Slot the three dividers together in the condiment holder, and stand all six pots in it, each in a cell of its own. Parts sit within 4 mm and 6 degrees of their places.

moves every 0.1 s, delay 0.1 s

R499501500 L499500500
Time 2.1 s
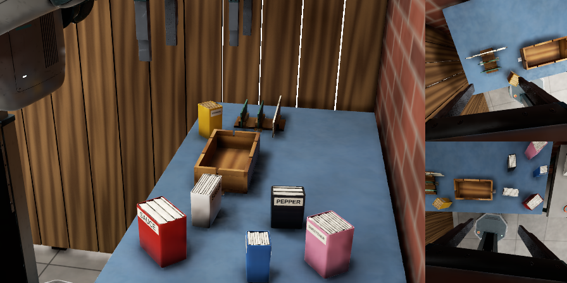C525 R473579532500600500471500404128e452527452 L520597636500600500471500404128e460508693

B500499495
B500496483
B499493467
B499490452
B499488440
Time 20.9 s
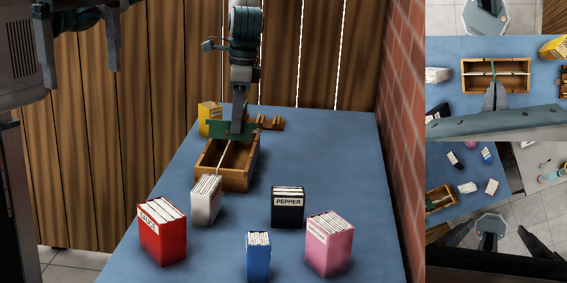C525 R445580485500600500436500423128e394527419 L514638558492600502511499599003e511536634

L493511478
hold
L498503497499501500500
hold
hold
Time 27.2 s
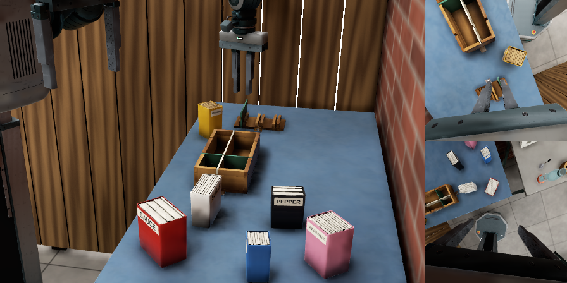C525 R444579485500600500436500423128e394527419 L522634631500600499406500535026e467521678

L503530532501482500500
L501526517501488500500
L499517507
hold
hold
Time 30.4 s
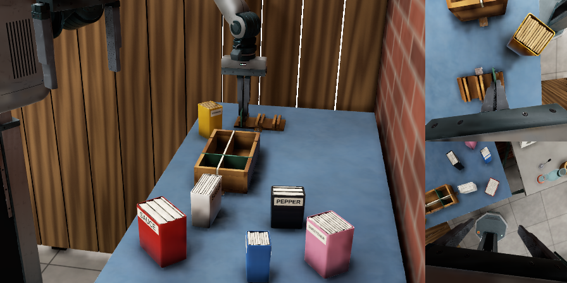C525 R445580485500600500436500423128e394527419 L523653639500600500402500518003e472529678

L497443486501488500500
L495437472501476500500e487466490
L494440456502465500500e498468483
L492453442502456501500e513476477
L491469432502452501500e527486471
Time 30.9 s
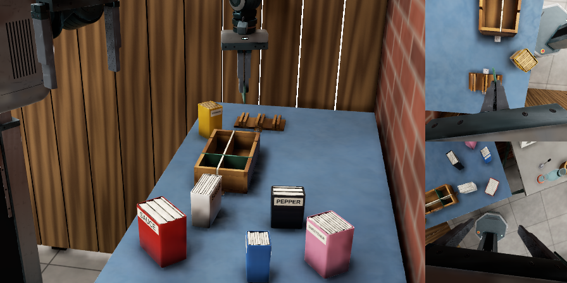C525 R444579485500600500436500423128e394527419 L522630627501600503401501483003e469516673

L491483428501450501500e536493466
L491493426501449501500e542496460
L490501427501450502500e545505460
L490508429500452502500e546521466
L491515433500455502500e544524466
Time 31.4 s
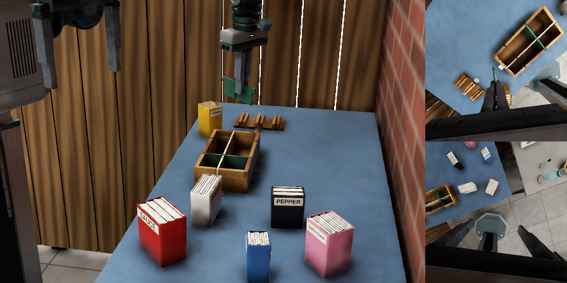C525 R445580485500600500436500423128e394527419 L519626597496600505436502423003e486515657

L493524440499459501500
L494532449499464501500
L495536463499473501500
L496533478498481501500
L498522491
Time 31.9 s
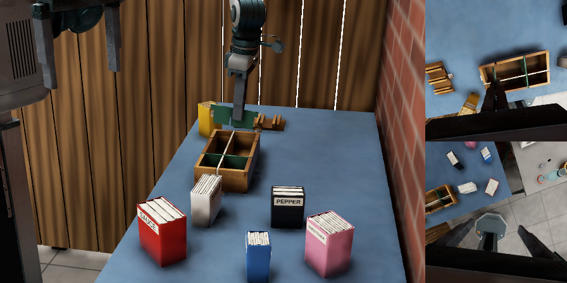C525 R445580485500600500436500423128e394527419 L516637578492600503478501403003e500520641

L499512498
hold
hold
hold
L499500500
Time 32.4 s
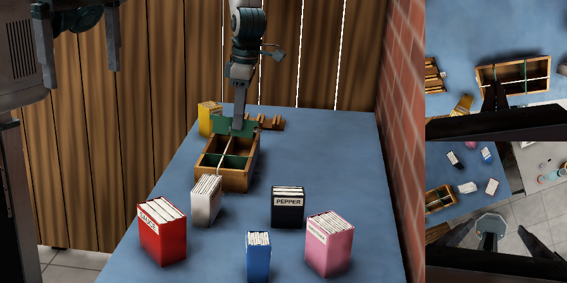C525 R445579485500600500436500423128e394527419 L516640577492600501482500402003e501521640

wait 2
L499503500
L499506500
L499511500
L499514500
L499514500
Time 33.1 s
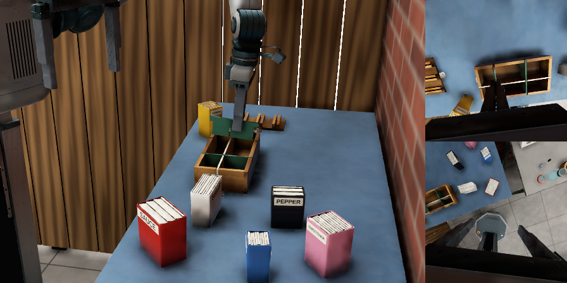C525 R445579485500600500436500423128e394527419 L516642577492600501482500402003e503522639

L499512500
L501508500500499499500
L503506499
L503505499500500498500
L502504499499500496500
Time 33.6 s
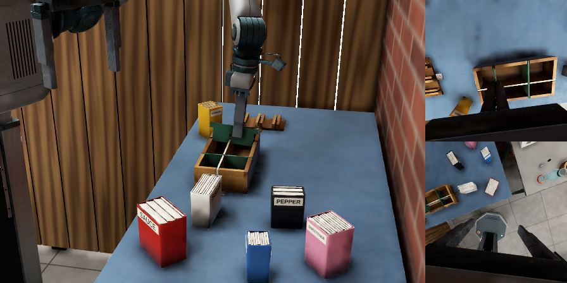C525 R444579485500600500436500423128e394527419 L517646577491600502482500402003e504524637

L501507500499500493500
L498511500498500491500
L497517501
L498520500
L499520500
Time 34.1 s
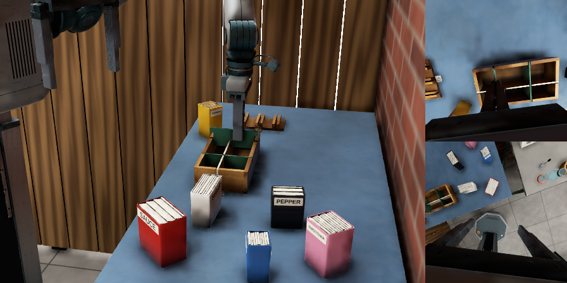C525 R444579485500600500436500423128e394527419 L517649577500600500482500402003e505524636

L499518500
L499514500
L499511500
L499508500
hold
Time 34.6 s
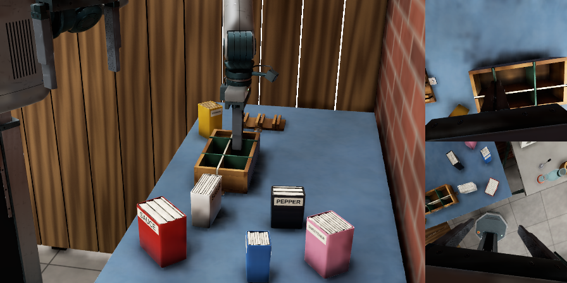C525 R445579485500600500436500423128e394527419 L517655577500600500482500402003e507526634

hold
hold
L499504500500500500523
hold
hold
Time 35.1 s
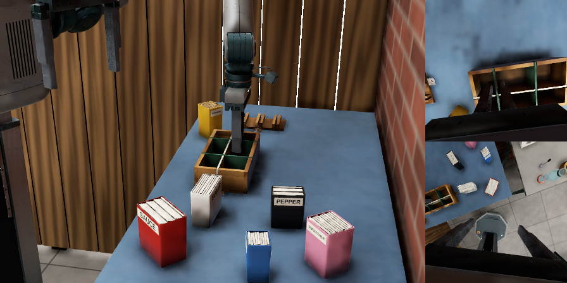C525 R445580485500600500436500423128e394528419 L517656577500600500482500402026e507527634

hold
L498493500
L499482500
L499468500
L499454500
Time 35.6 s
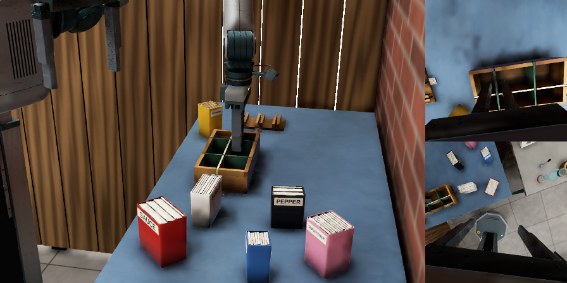C525 R445579485500600500436500423128e394527419 L517652577500600500482500402026e505524636

L498447500
L498446500
L498454501
L498463500e484480508
L498475500
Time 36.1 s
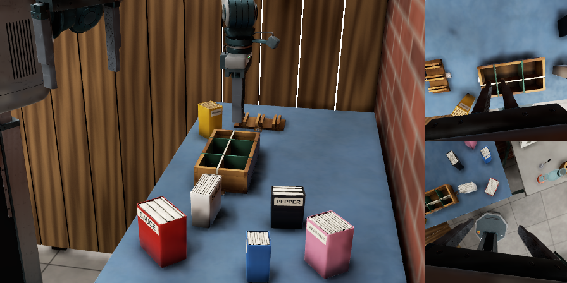C525 R445579485500600500436500423128e394527419 L517633577500600500482500402026e498516642

L499486500
hold
hold
hold
hold
hold
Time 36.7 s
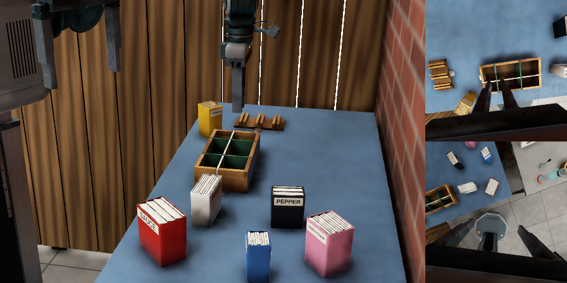C525 R445579485500600500436500423128e394527419 L517628577500600500482500402026e495513643

B500500506
B500500516
B500500528
B500500539
B500500549
B500500558
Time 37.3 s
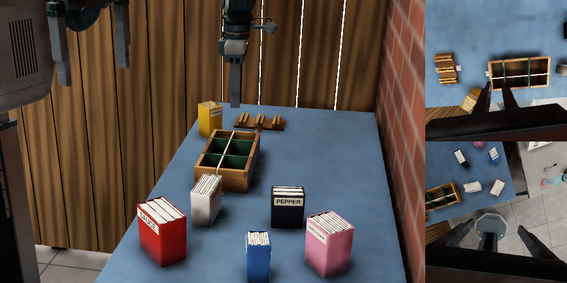C525 R451579493500600500444500417128e410527423 L514628591500600501491501400026e484513658

B500500565
B500500571
B500500576
B500500579
B500500580
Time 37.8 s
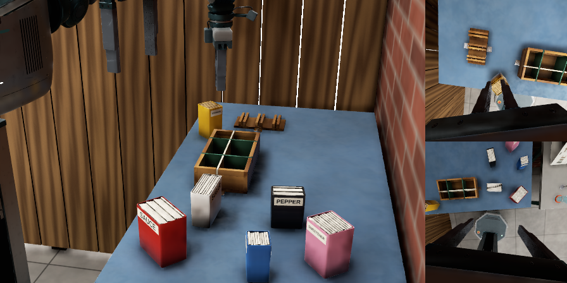C525 R466580518500600500467500406128e444527441 L501628629500600500517500401026e454513687

B500500579
B500500577
B500500572
B500500566
B500500559
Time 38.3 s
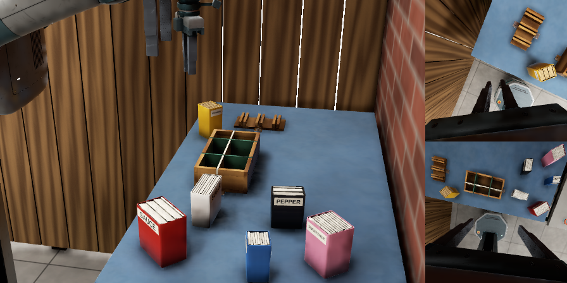C525 R473579548500600500494500400128e474527467 L477628665500600500544500410026e416513707

B500500550
B500500539
B500500528
B500500517
hold
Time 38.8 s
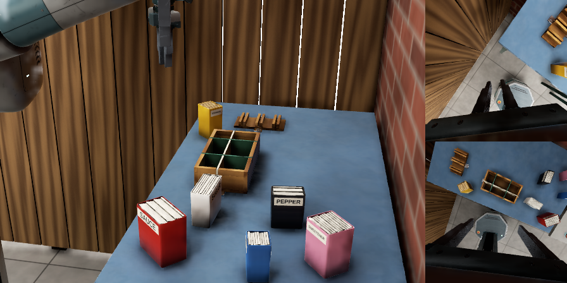C525 R474579565500600500509500400128e485527483 L459628681500600500557500418026e396513712

hold
hold
hold
hold
R504501486500503500460 L502491500500495500500
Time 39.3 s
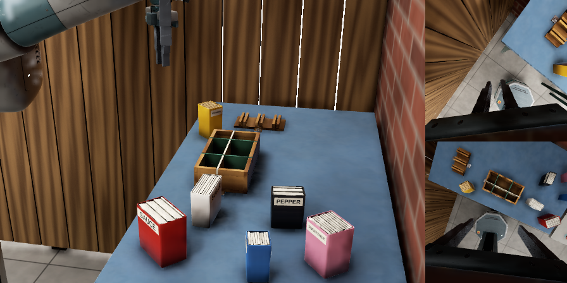C525 R474579566500600500510500400128e485527483 L459628681500600500557500418026e396513712

R511501471500507500460 L506482501500489500500
R520500451500512500460 L510472502500482499500
R525500437500516500470e484509439 L511468503500479500500
R529500428500520500500e478510432 L510470503500481500500
R531501424500523500500e474512431 L508476502500485500500
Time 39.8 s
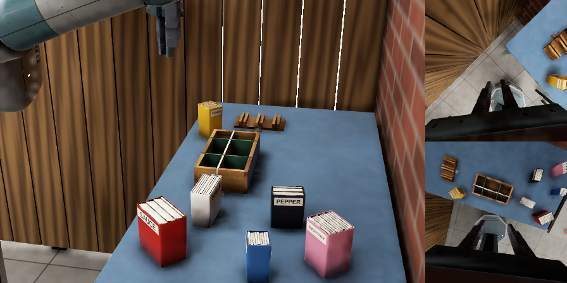C525 R482579547500600500493500400066e481530464 L463618683500600500574500433026e394507709

R532501422500525500500e470512434 L505485501500491500500
R532501422499526500500e464503437
R532501422499527499500e462501443
R532500422499527499500e463504449
R531500422499528499500e466510455
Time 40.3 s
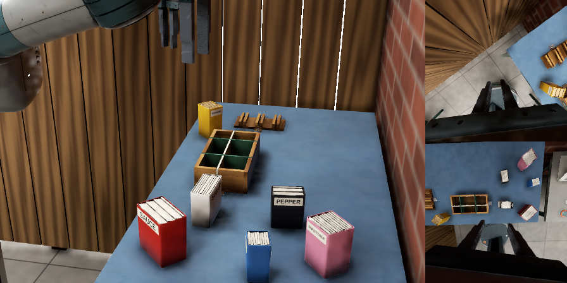C525 R496580515500600500457500410066e467533438 L464614683500600500579500439026e394505708

R532501422500528500500e469513460
R532504422500529500500e472514466
R532507423499529500500e475516470
R531516424499529499500e477517474
R530525428499529499500e480519477
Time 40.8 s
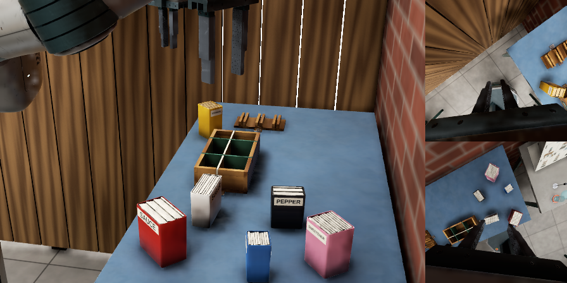C525 R510581484499600501425500434066e455540424 L464614683500600500579500439026e394505708

R527540434499529499500e482522479
R524552442499528499500
R520564452499527499500
R516572462499526500500
R512578471499525500500
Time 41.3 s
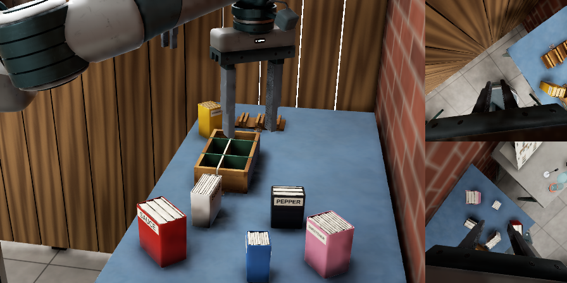C525 R519599462500600501406500465066e450548417 L464614683500600500579500439026e394505708

R508579479499523499500
R505575486499520499500
R502568492499517499500
R501555496500513499500
R500542498500509499500
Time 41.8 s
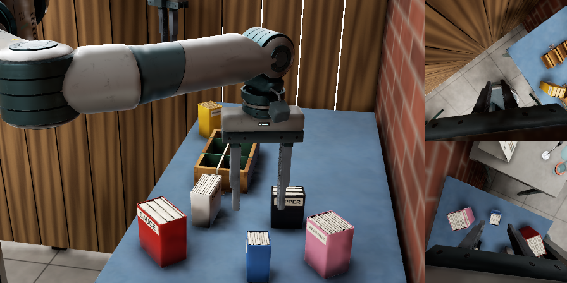C525 R522632454499600500400499497066e448561414 L464614683500600500579500439026e394505708

R500525499
R499512500
hold
hold
hold
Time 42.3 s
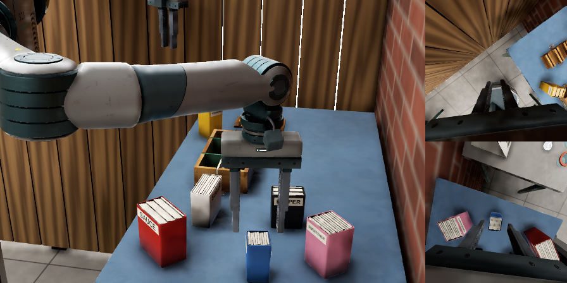C525 R522638454500600500400500501066e448564414 L464614683500600500579500439026e394505708

hold
hold
L498501501
hold
L498501501
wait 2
R500508501
R500515502500499500500
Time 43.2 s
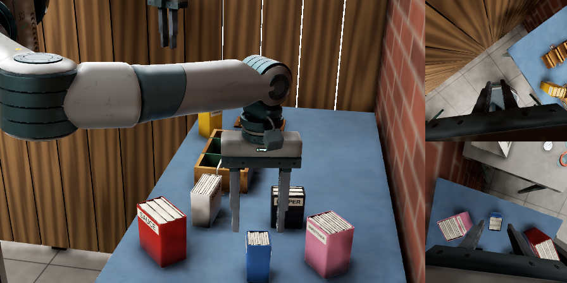C525 R522638454500600500400500501066e448564414 L464614683500600500579500439026e394505708

R500523502
R500526501
R499523501
R499518500
R499511500
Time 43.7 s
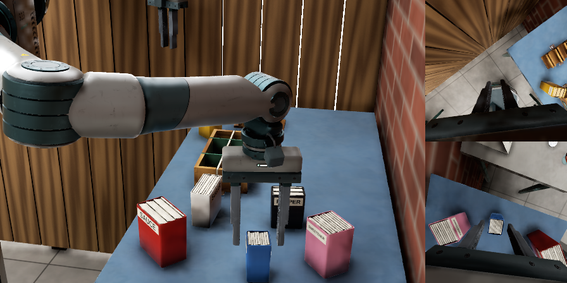C525 R523646455500600500400500500066e449567415 L464614683500600500579500439026e394505708

hold
hold
hold
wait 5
R498500500500500500470
hold
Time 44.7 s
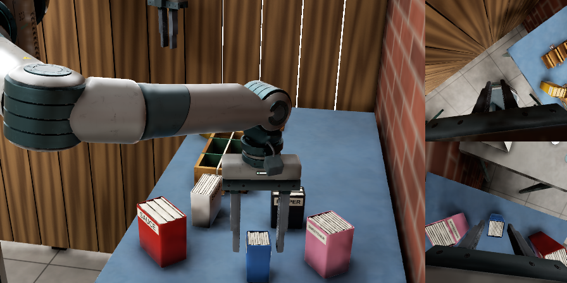C525 R523649455500600500400500500066e449568415 L464614683500600500579500439026e394505708

hold
hold
R499493501
R499479502
R499463510e502484502
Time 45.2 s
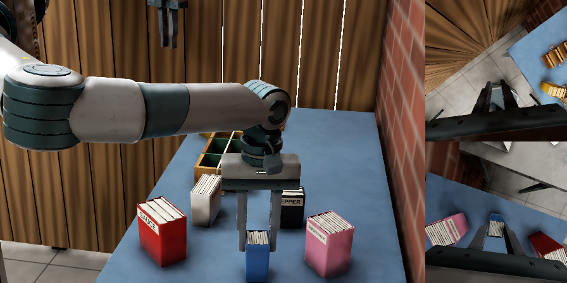C525 R522647455500600500400500500041e449567415 L464614683500600500579500439026e394505708

R497449524500501500500e505479504
R494447542e514477511
R492453558500502500500
R490465570500503500500
R490476578500503500500
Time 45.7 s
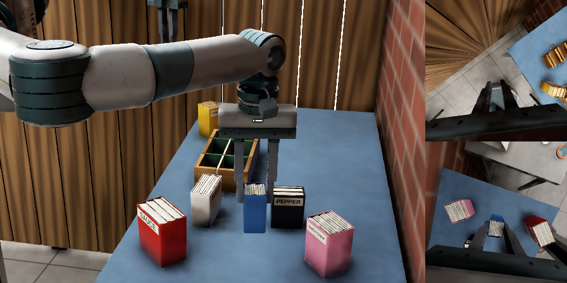C525 R521627472500600500400500502041e454559419 L464614683500600500579500439026e394506708

R490485582501503501500e537490534
R489492583501503501500e539491539
R489497584501504500500e540492544
R489500583500504500500e539493547
R489500584500504500500e539492552
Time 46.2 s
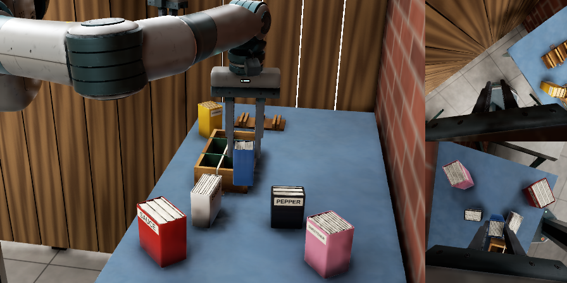C525 R517624506500600500400500507041e470555435 L464614683500600500579500439026e394505708

R489500584501504500500
R489500584501504500500
R489500584501503500500
R489500583501503500500
R489501584501503500500
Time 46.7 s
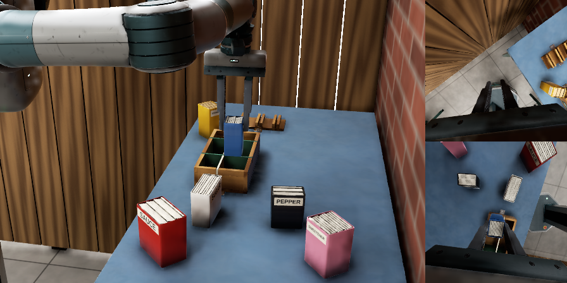C525 R512623541499600500401499512041e485554461 L464614683500600500579500439026e394505708

R489503583501503499500e523497572
R489505583500503499500
R490508579500503499500
R490511572501503500500
R492515558
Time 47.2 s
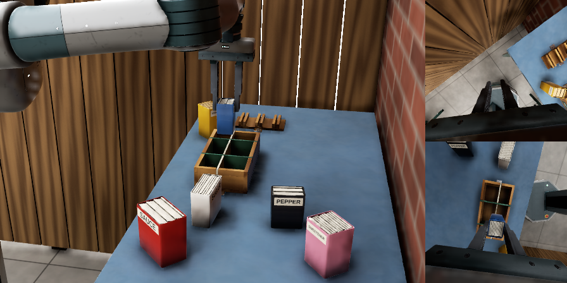C525 R508626574500600499401500517041e493554491 L464614684500600500579500439026e394505708

R494519541
R497517524501501499500
R498511511
hold
hold
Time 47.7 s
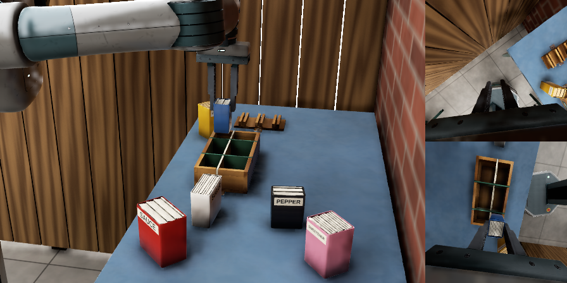C525 R507631586500600500402500518041e494557502 L464614683500600500579500439026e394506708

R499501499
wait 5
R499500498
hold
hold
hold
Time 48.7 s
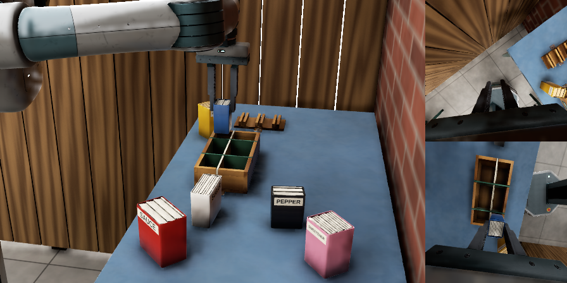C525 R507631585500600500402500518041e494557501 L464614683500600500579500439026e394506708

hold
R499502500
R499506500
R499512500
R499517500
R499523499
R499528499
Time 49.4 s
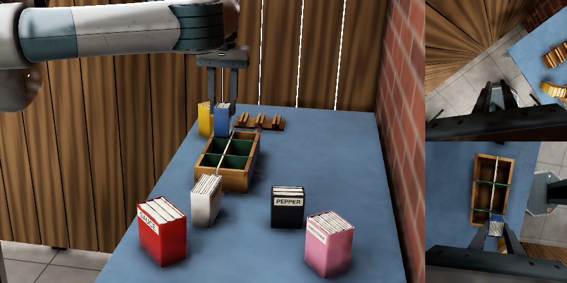C525 R507635586500600500402500518041e494560502 L464614683500600500579500439026e394506708

R499529499
R500526499
R499520499
R499514499
hold
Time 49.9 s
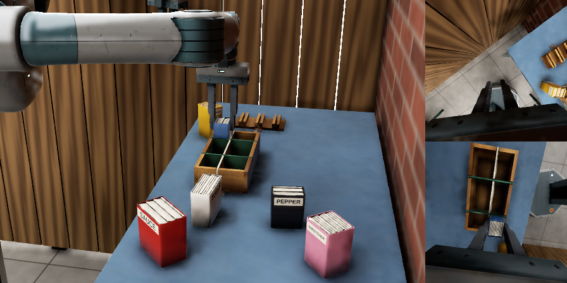C525 R507645586500600500402500518041e494566502 L464614683500600500579500439026e394506708

R499504499
hold
hold
hold
R499501499500500500540
R499501499500500500540
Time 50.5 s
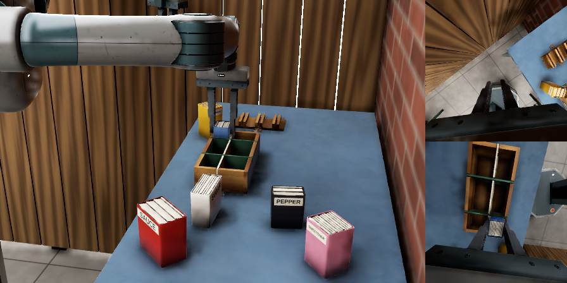C525 R507647586500600500402500518041e494567502 L464614683500600500579500439026e394506708

R499501499500500500530
hold
R499493500
R499482501
R496471510500507500500
